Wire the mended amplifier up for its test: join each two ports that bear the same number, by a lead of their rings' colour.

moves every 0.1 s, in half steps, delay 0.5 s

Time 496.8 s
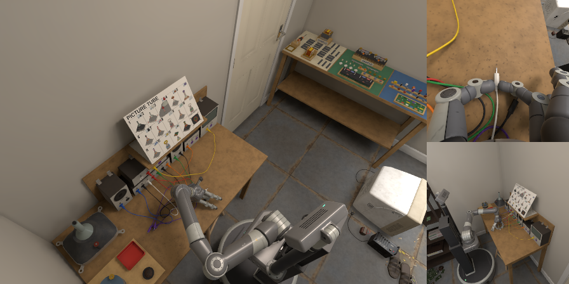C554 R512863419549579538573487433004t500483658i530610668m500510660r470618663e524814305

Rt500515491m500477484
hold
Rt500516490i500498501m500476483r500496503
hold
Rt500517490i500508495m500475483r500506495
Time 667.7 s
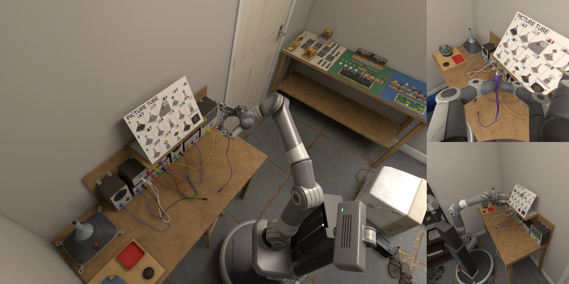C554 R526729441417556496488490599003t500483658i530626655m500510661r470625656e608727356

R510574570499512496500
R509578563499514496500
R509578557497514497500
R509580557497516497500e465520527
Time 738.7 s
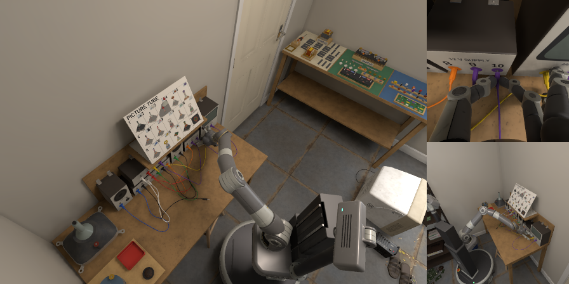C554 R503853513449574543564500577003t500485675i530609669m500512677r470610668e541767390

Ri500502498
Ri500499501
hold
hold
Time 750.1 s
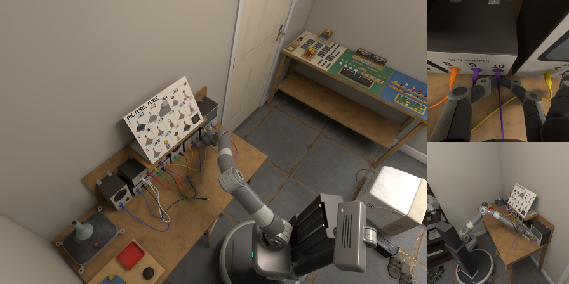C554 R502853513449575543564500577004t500486674i530626656m500514677r470626655e541768391

R481494506
hold
R481494506
hold
hold
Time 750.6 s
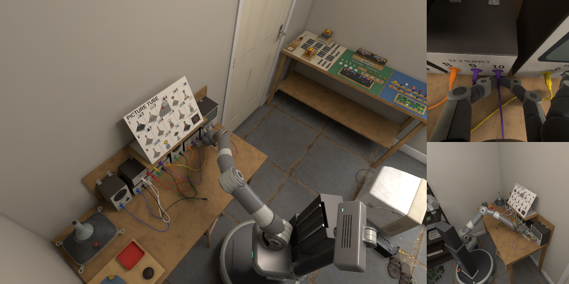C554 R502853513449575543564500577004t500486674i530626656m500514677r470626655e541768391

hold
R481498506
R480498508
hold
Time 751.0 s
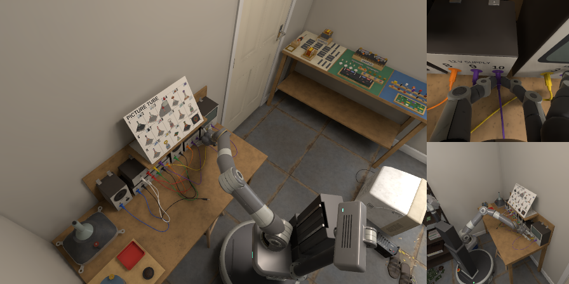C554 R502853513450575543564500577004t500487674i530626656m500514677r470626655e541768391

R484496506
hold
hold
R487498504t500488502i500499501m500497497r500499502
R491498502t500486502m500511501r500498502
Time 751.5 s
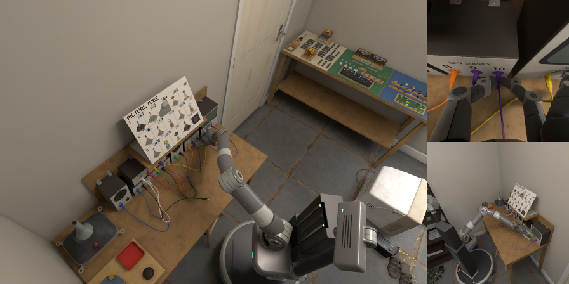C554 R501853514449575543564500576004t500487674i530626656m500514677r470626655e541768391

R496500501t500485502m500513501
R503500497t500492501i500499501m500513501r500498502
R506494495t500499501m500503501
R510488491t500503500m500498500r500498502
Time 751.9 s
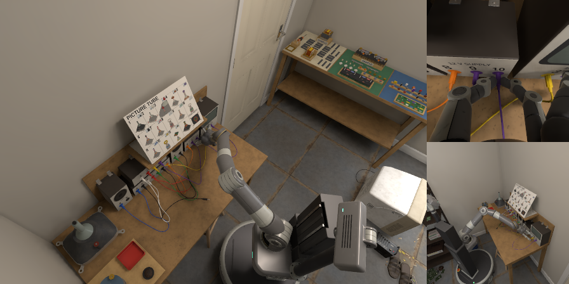C554 R501853514450575543565500576004t500486674i530626656m500514677r470626655e541768391

R522476483m500496500
R531464474r500500501
R534460472r500501499
R532462473e515468472
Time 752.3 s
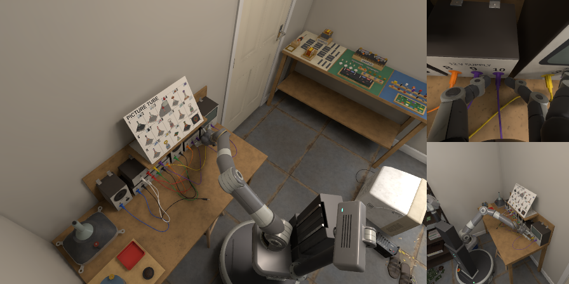C554 R501853513449574543564500576030t500473676i530625656m500526678r470625656e541768391

R525472480r500501499
R513482488r500504497
R506494495
Rr500502498
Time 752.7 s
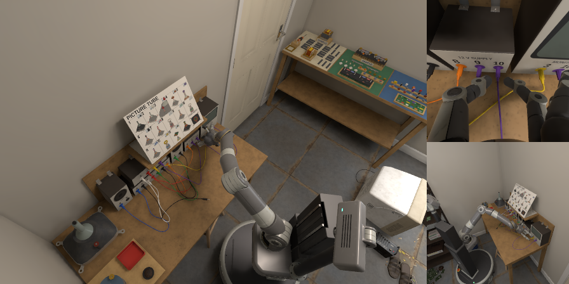C554 R506847509448574543564500577024t500475676i530625657m500522678r470625657e544762388

hold
hold
hold
Rt500491503m500510503
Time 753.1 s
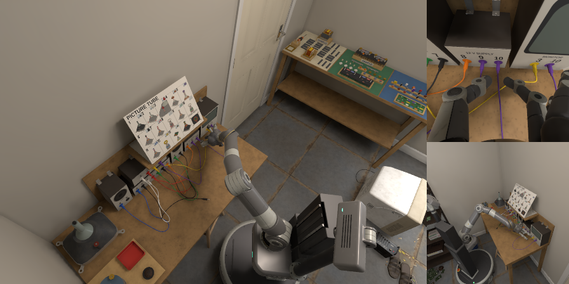C554 R511842505448574543564500577023t500475676i530625657m500522678r470624658e547757383

Rt500468507m500532506
Rt500446504m500553504
Rt500446498m500556497
Rt500457493m500539494
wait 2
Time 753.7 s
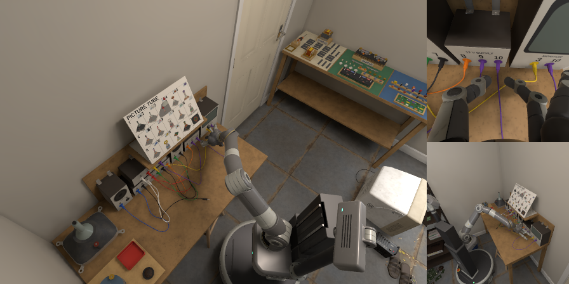C554 R511842505448574543564500577032t500472678i530625657m500527680r470625656e547756383

Rt500496498
Rt500502498m500502497
Rt500500499m500494502
Rt500524508m500477507
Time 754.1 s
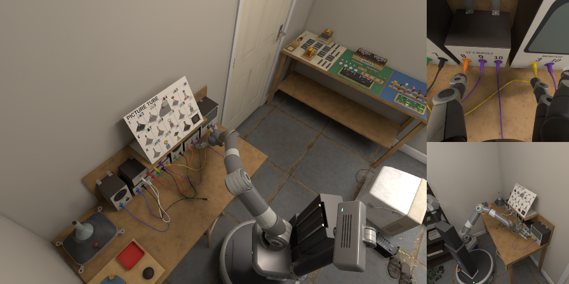C554 R511842505448574543564500577149t500414679i530625657m500587680r470625656e547756383

Rt500536509m500477506
Rt500532508m500476505
Rt500521503m500476503
Rt500514500m500476501
